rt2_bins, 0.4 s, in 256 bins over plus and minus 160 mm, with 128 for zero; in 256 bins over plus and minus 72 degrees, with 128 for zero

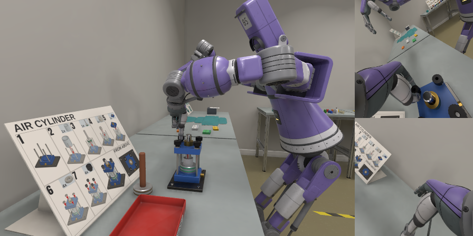R 496 -80 339, 0 0 -100, 100 0 0, 96, tips 15 -12 123, 21 106 124, 4 106 125, -13 107 122. L 508 246 158, 0 -1 -100, 4 100 -1, 9, tips 16 -30 124, 16 -64 125, 7 -45 63, -10 -43 55. Base. Camera 505 1025 350, 2 -99 -16, -100 -2 0

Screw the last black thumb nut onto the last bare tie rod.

0 128 128 128 128 128 128 0 128 128 128 128 128 128 128 128 128 128 128 128 128 128 128 128 128 86 255 128 128 128 128 128 128 128 128 128 128 128 128 128 128 128
